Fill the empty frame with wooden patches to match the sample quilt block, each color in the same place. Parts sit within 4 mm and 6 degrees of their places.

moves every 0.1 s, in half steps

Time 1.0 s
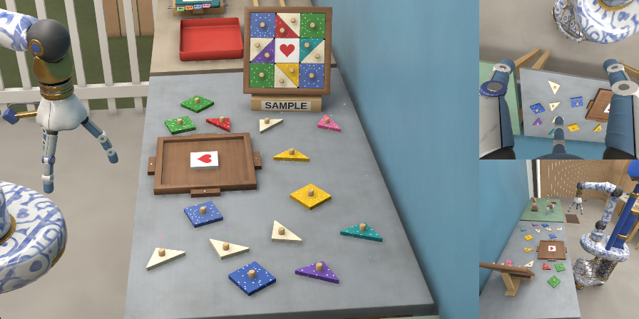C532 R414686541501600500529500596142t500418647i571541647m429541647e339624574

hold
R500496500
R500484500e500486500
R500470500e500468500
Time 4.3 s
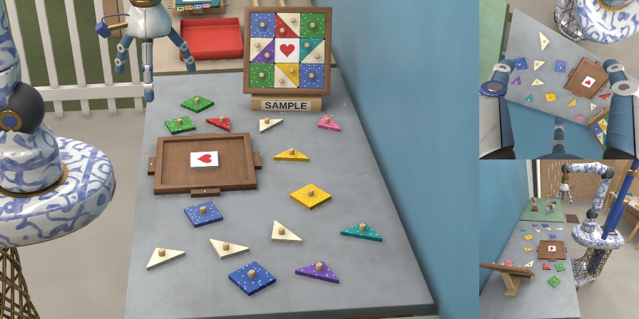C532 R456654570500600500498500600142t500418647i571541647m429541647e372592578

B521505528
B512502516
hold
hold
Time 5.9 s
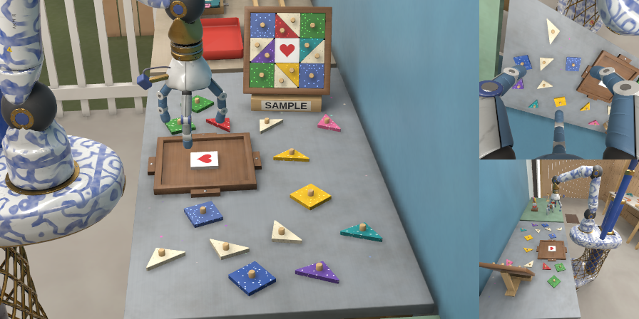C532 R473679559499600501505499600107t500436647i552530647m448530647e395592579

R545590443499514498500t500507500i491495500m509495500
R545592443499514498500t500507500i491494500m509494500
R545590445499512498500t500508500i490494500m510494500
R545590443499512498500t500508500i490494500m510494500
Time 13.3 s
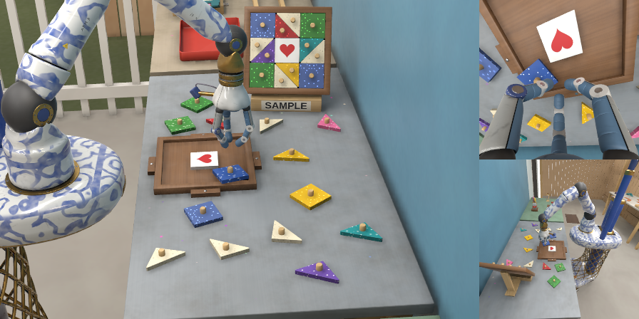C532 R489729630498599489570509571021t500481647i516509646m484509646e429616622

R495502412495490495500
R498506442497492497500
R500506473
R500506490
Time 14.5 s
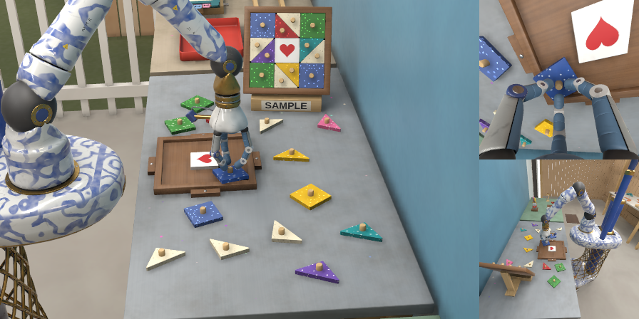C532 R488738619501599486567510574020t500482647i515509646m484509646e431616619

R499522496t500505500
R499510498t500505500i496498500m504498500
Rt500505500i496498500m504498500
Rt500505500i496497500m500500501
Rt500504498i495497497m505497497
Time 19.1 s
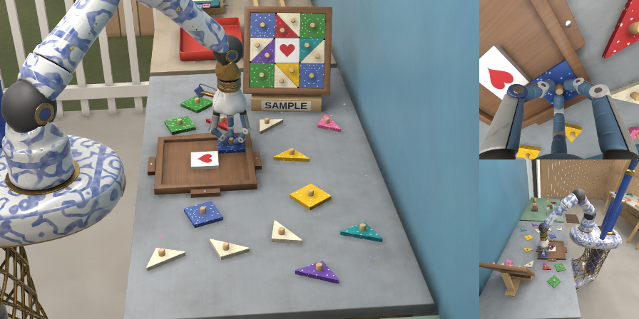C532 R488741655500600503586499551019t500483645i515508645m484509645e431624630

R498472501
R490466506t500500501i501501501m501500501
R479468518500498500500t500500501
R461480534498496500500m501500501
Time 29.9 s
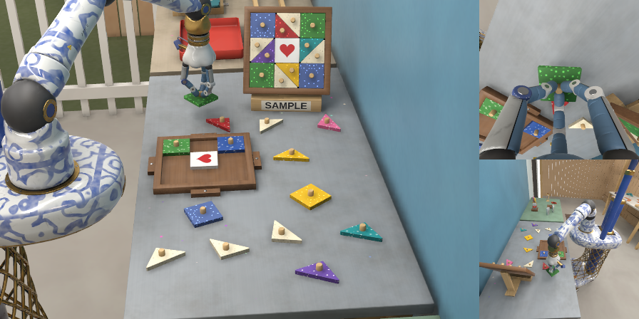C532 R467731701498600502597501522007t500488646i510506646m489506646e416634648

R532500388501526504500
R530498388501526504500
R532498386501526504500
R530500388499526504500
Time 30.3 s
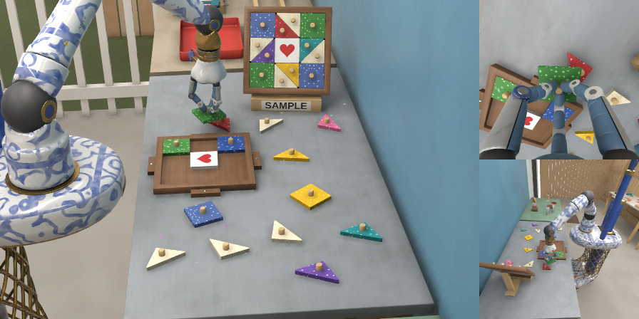C532 R474731677496600504600504503007t500488646i510506646m489506646e418623638

R530500388499526504500
R532500388501526504500
R532498386501526504500e524484463
R531498390499524504500
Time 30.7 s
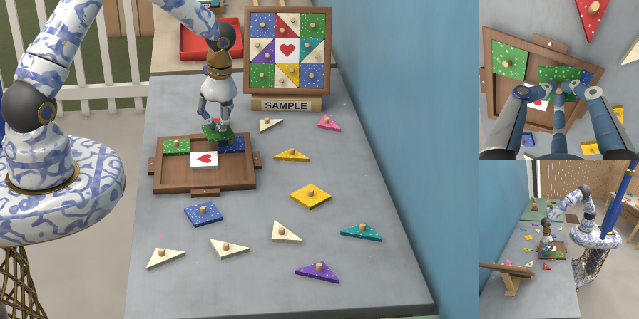C532 R481731652494600506598507483007t500488646i510506646m489506646e424618629

R529500390499524506500
R532502388500526506500
R529506400501524504500
R523510417499520504500
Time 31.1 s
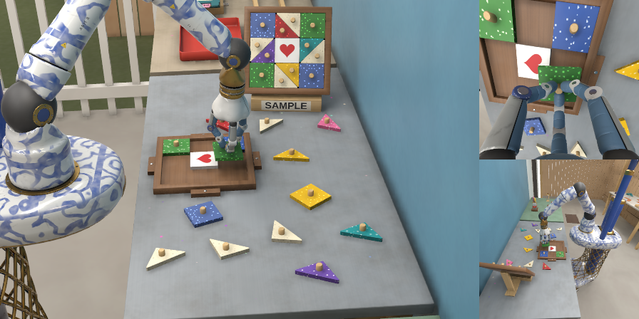C532 R488732629492599508593511465007t500488646i510506646m489506646e431616620

R517518440498514501500
R512522462498508501500
R504516483
R501508496
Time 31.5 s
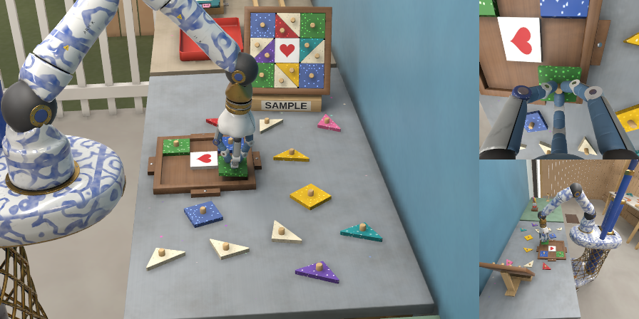C532 R490736619490599508590512459007t500488646i510506646m489506646e435619617

hold
hold
R500500500
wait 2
R498502500
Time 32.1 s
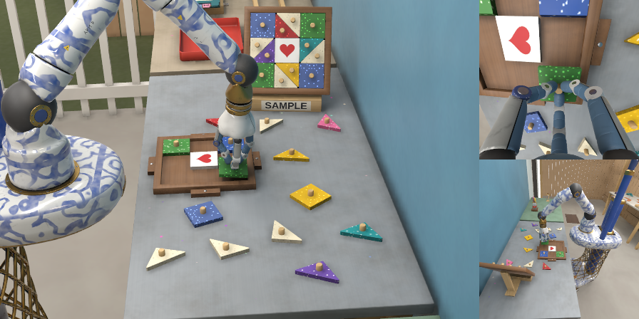C532 R490736619491599508590512459007t500488646i510506646m489506646e436619618

R498504501502500499500
R498508501
R500510500
R505508497i477485482
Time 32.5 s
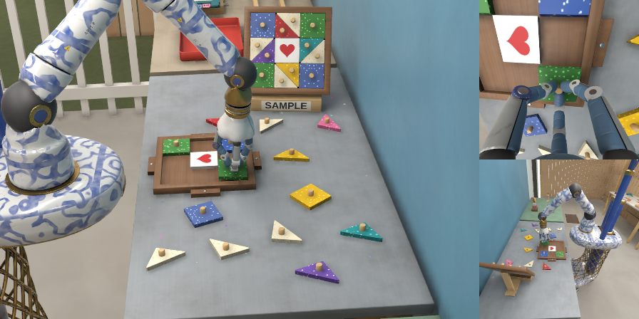C532 R490738619491599509590512459007t500488646i510506646m489506646e436619617

R505504495498500500500
R500506498495500495500
R498512501490500489500t500515491i482489487m518488487
R497512503488500489500t500505498i493496497m507496497
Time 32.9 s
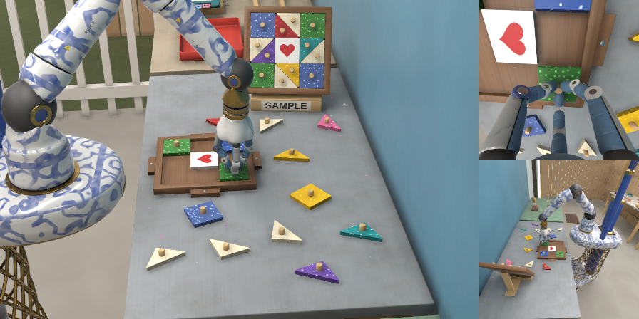C532 R490740619496600504591505458008t500488646i510505646m489506646e435620619

R497510503490500489500t500499500i500501500m499500500
R498506501494500492500t500499500i501501500m499501500
Rt500499499i501501499m499501499
Rt500498499i502501499m498501499
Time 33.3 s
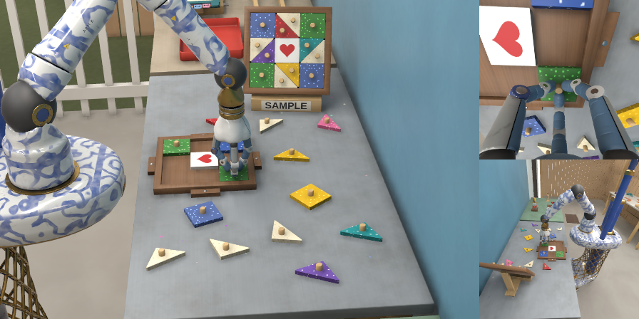C532 R490741619500600500591500458012t500486646i512507646m488507646e433620622

Rt500496500i503502500m497502500
Rt500496500i503502500m497502500
R500496500
R500486500t500498500
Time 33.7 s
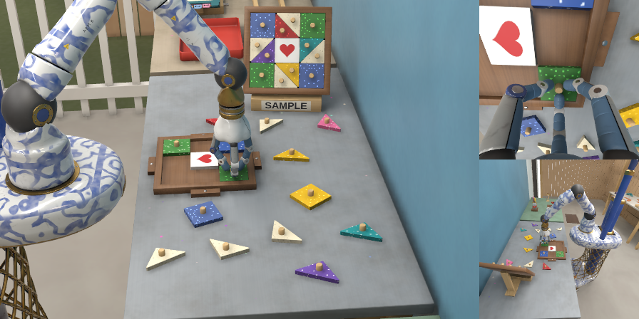C532 R490741619500600500591500458019t500482646i515508646m485509646e433619622

R499474498i501501500
R493466488500498500500t500500501i501501501m499500501
R486466472
R475480444500496500500i501500501e486474474
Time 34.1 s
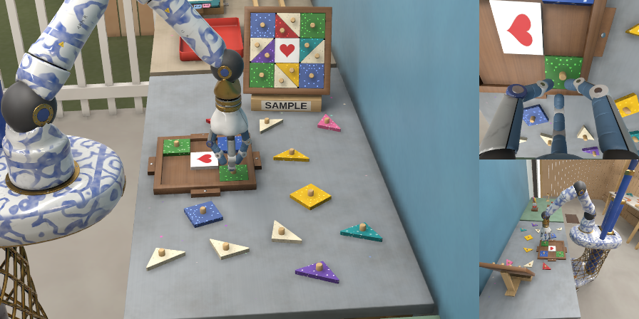C532 R488734615501600500591499459021t500481647i516509647m484509647e429615619

R464494421
R455500400500496502500
R450500393500494502500
R455500400500494500500
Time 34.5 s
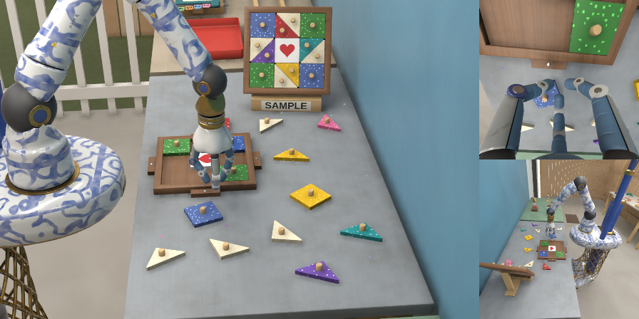C532 R478734593500600501593500463021t500481647i516509647m484509647e428609609

R461500416500496500500
R472506439498496501500
R484514465
R493512486
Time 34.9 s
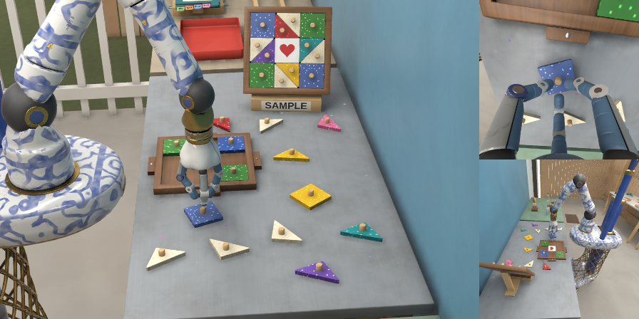C532 R473736582500600500594500465021t500481647i516509647m484509647e429606601

R499506496
hold
R500502500
hold
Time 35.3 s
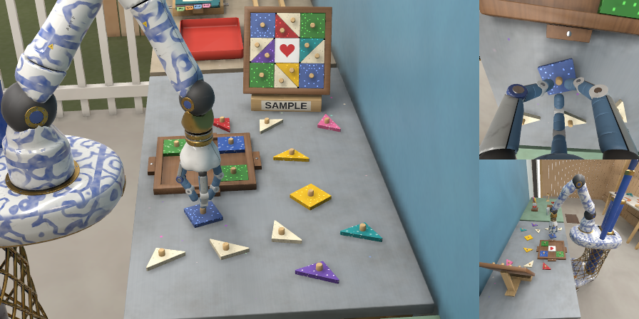C532 R473736582500600500594500465021t500481647i516509647m484509647e430607601

hold
R500518500
R500536498t500503500i497498500m503499500
R502536499t500505500i495497500m505497500
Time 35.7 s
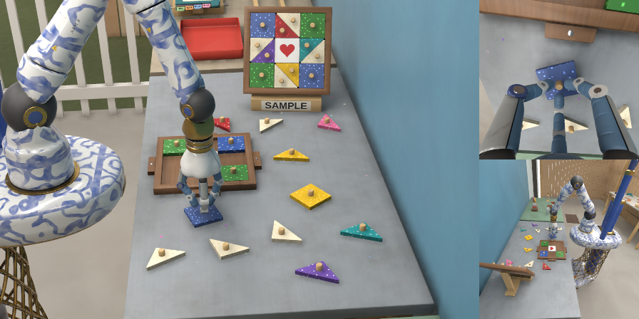C532 R473741582500600500594500465019t500483647i515508647m485509647e433609601

R500524500t500505500i495497500
Rt500505500i495497500m505497500
R498504500i495497500m501500500
Rt500504498i494497497m506497497
Rt500512493i485492490m516491490
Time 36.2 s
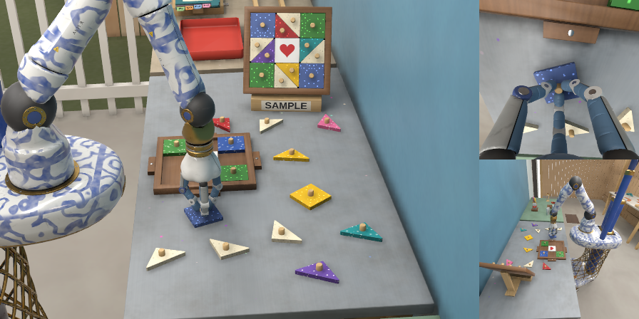C532 R473743582500600500594500465011t500487647i511506647m488507647e435610600

Rt500519488i477487482m524486482
Rt500521488i475486481m526485481
Rt500520488
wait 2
R500488500
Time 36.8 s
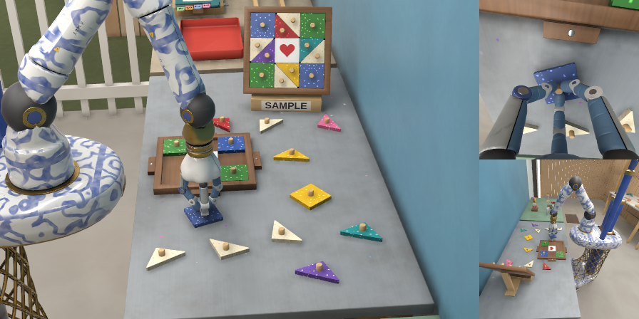C532 R473743582500600500594500465008t500489646i510506646m489507646e435611600

R500474502
R493460511502504499500
R486454525502508499500
R473458549502514499500e441470520
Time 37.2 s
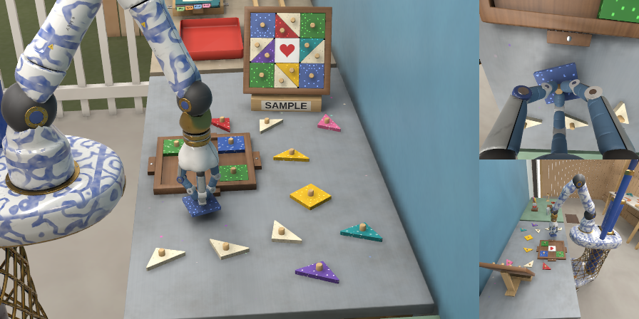C532 R472736584501600501593500462008t500489646i510506646m489507646e428606601

R463468573505522497500e437472523
R453482591507528496500e437476521
R446494600510530494500e442482519
R450504595509528496500
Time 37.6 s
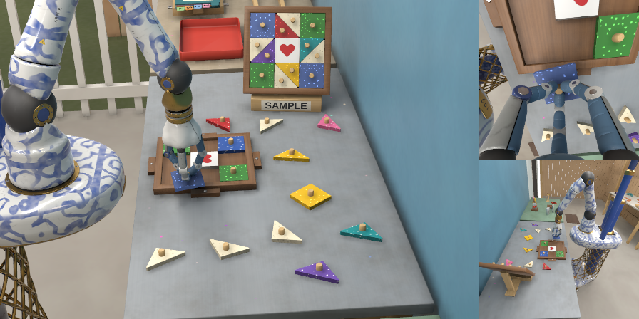C532 R462731603505600505584499445008t500489646i510506646m489507646e414601606

R457512580507524498500
R470518556507516498500
R481522534504510499500
R492516515t500519489m524484482
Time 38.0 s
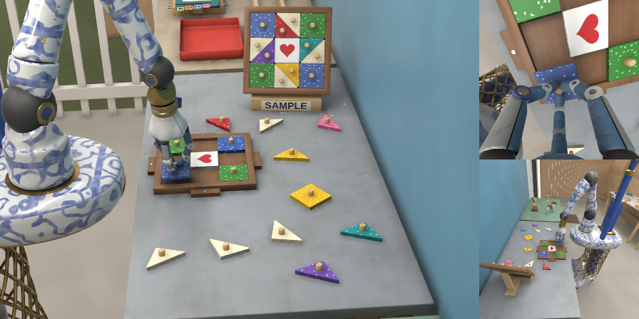C532 R455735617508599508575499434008t500489646i510506646m489507646e411601610

R499508504
R500502500
hold
hold
hold
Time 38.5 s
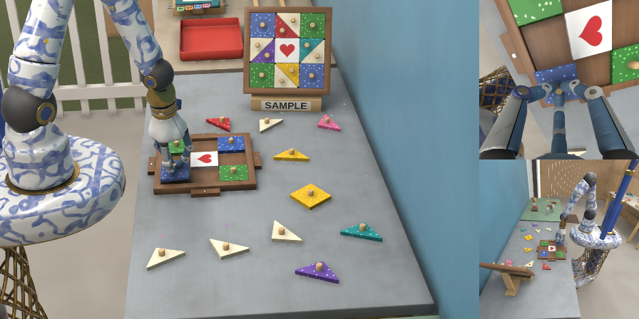C532 R455736618508599509575500434008t500488646i510506646m489507646e412601610

R500500498502498499500
R500502498503496497500
R500506498
R500508500
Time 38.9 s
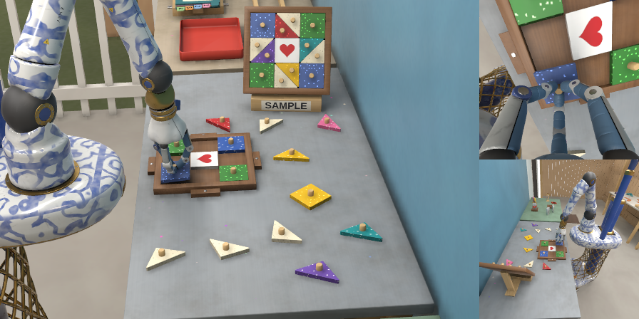C532 R455737617509599510576500435008t500488646i510506646m489507646e413601608

R499508498
R495504495
R498506500497500505500
R501512502489500510500t500515492i481490487m519488487
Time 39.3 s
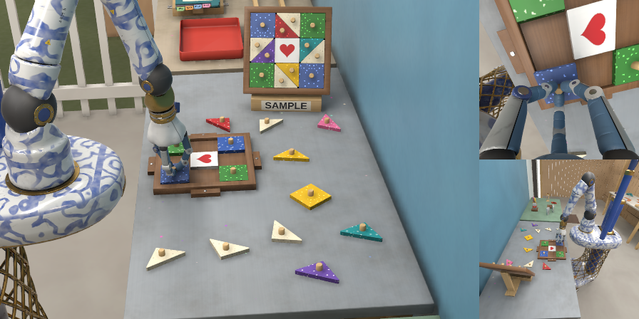C532 R454739617508599509576500435008t500488646i510506646m489507646e415602610

R503514505487500511500t500505498i493496497m507496497
R503510503489500510500t500499500i501500500m499500500
R502504500492500506500t500499500i501500500m499501500
R500502500t500498499i501501499m499501499
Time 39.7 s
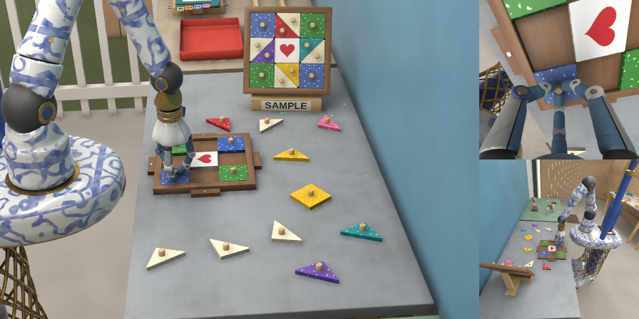C532 R455741617501600501576500435012t500486647i511506647m487507646e415606619

Rt500498499i501501499m498501499
Rt500496500i503502500m497502500
Rt500497500i503502500m497501500
R500494500m499501500
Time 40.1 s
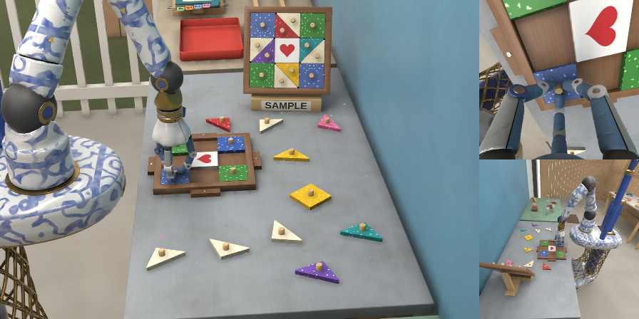C532 R455741617501600501576500435018t500483646i514508646m485509646e415607619

R500482500t500499500i502501500m499500500
R501472496
R506466485t500499501m499500501
R516472469
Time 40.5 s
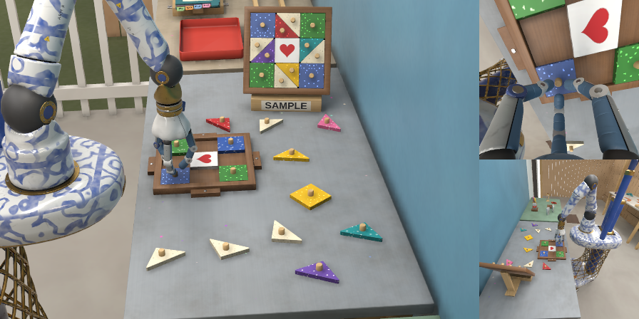C532 R455736616501600501576500435020t500482646i515509646m484509646e411604616

R526486445i501500501
R537496425
R543500408500498500500
R548500399
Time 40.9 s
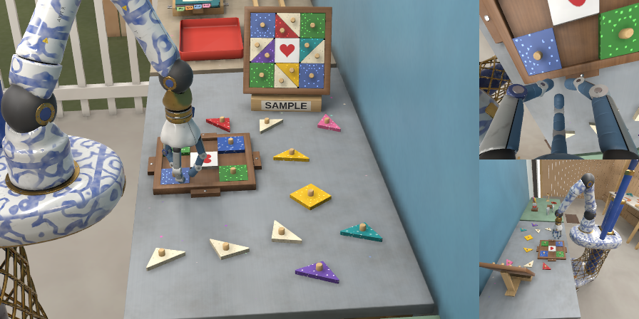C532 R463734601501600501577500436022t500481647i517509647m484509647e417603610

R549500395
R548500397498498500500e550516471
R549500395
R549500395498498500500
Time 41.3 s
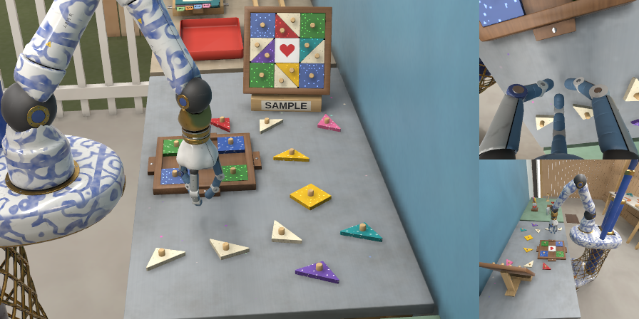C532 R473734578500600501577501437022t500481647i517509647m484509647e429607602

R549500395
R548500399498498500500
R543500410
R534502428
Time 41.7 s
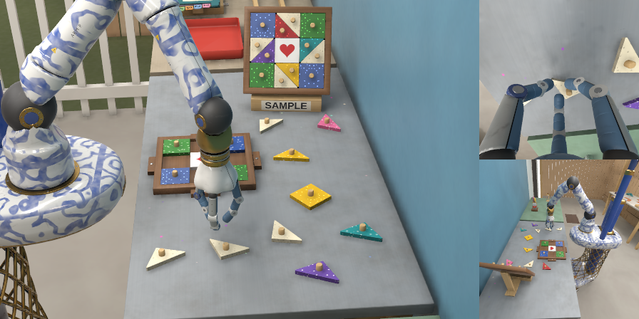C532 R483734556500600501578501438022t500481647i517509647m484509647e440612592

R523508450
R513514472
R505510489
R500506498
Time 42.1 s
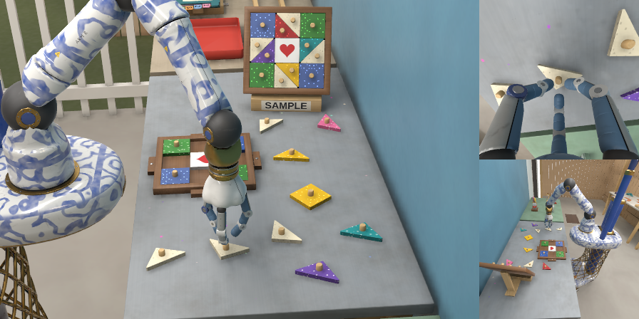C532 R487736548500600500578500438021t500481647i517509647m484509647e444616588

hold
hold
hold
R500516502
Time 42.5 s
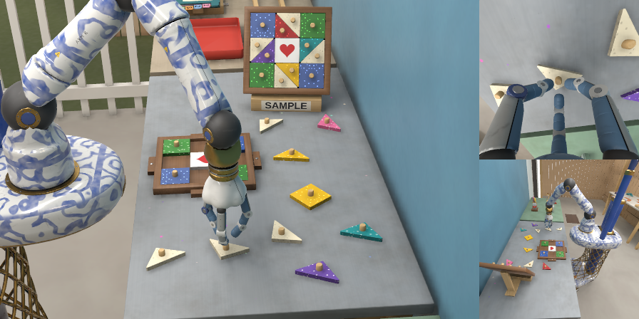C532 R487737549500600500578500438021t500481647i517509647m484509647e444616588

R498532501t500503500i496498500m503499500
R498534500t500506500i495497500m505497500
R500524500i494497500
R500512500t500506500i494497500m505497500
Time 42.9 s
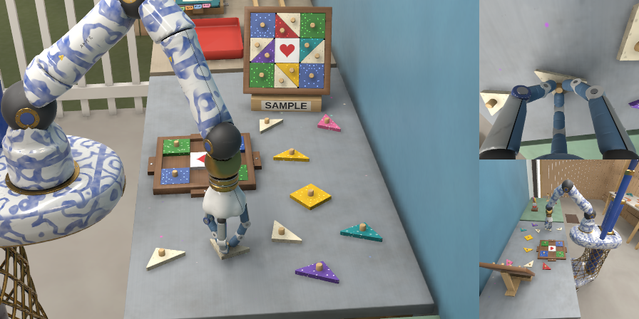C532 R487743549500600500578500438012t500486647i512507647m487507647e447619587

R500504500i494497500m503498500
Rt500505497i493497496m507496496
Rt500513492i484491489m517491489
Rt500520487i476486481m525486481
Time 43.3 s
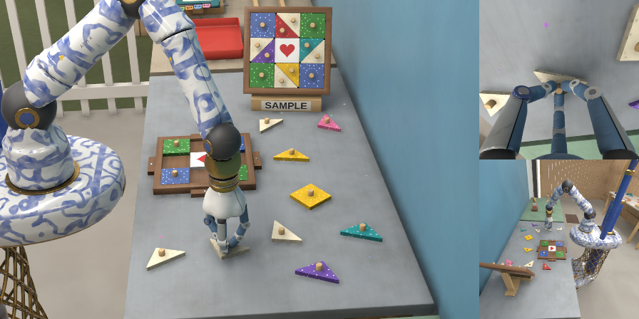C532 R487743549500600500578500438008t500488646i510506647m489506646e448619587

Rt500521487i475485480m526485480
Ri475486481m525485481
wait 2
R500486500
R500472502e486488513
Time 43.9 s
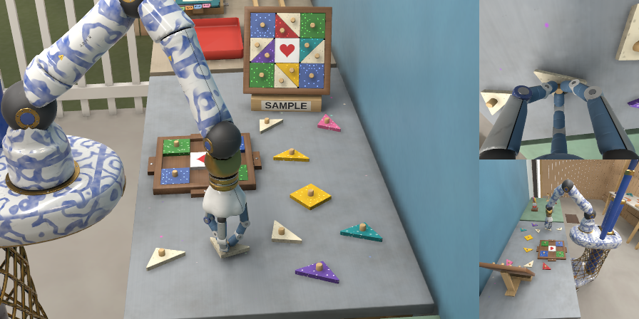C532 R487741549500600500578500438007t500489646i510505646m489506646e447619587

R495460513
R493454529500504500500
R486462556500508500500
R477474583500512502500
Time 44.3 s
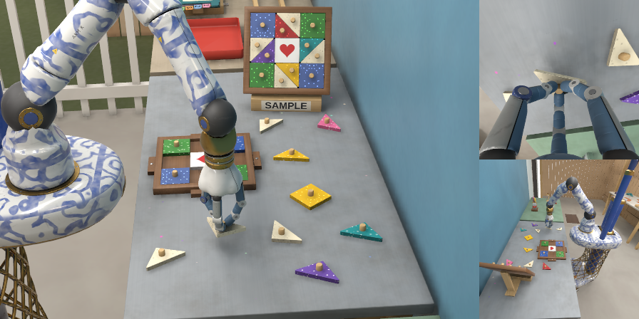C532 R484733558501600500576500434007t500489646i510505646m489506646e440613593

R472486604500516502500
R472494615500520502500
R471500618500520500500e455488565
R468500620502518500500e454492563
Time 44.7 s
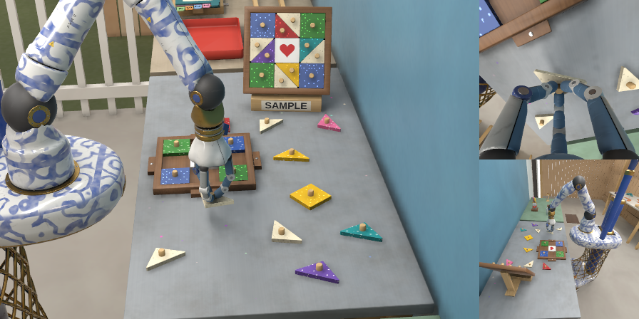C532 R478732583500600499566499425007t500489646i510505646m489506646e430609606

R468500622502518500500
R468500620500518502500
R472506606500518502500
R475512593502516500500
